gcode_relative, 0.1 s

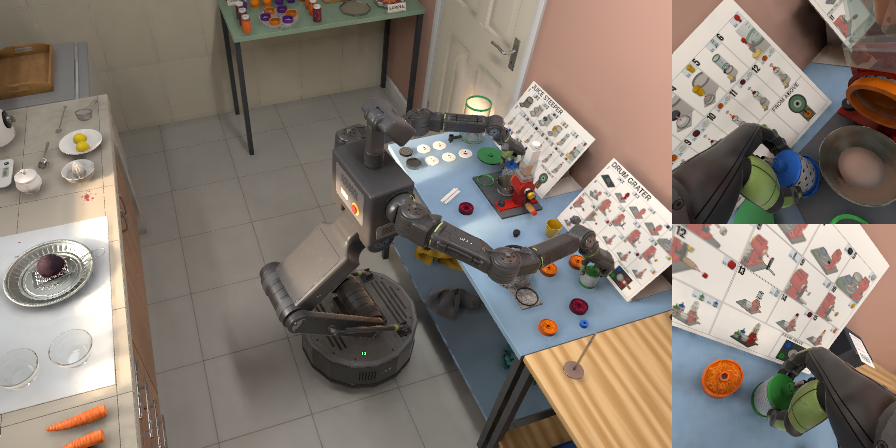R 590 -549 57, 0 0 -100, 90 -44 0, 46, tips 15 16 124, 24 77 125, 6 77 125, -10 40 61, -21 40 56. L 692 14 66, 1 0 -100, -92 39 0, 46, tips 16 -15 124, 24 -76 125, 6 -75 125, -10 -43 56, -22 -42 51. Base. Camera -753 -1244 1569, 32 62 -72, 89 -45 0

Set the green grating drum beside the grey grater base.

T1 G91 G1 X-5.5 Y1.3 Z14.8 A0.0 B0.0 C0.0 S31.1
T2 G91 G1 X0.0 Y0.0 Z0.0 A0.0 B0.0 C0.0 S33.4
T2 M100 (thumb) 0.0 9.1 1.0
T2 M100 (index) 0.1 -5.1 1.0
T2 M100 (middle) 0.0 -5.1 1.0
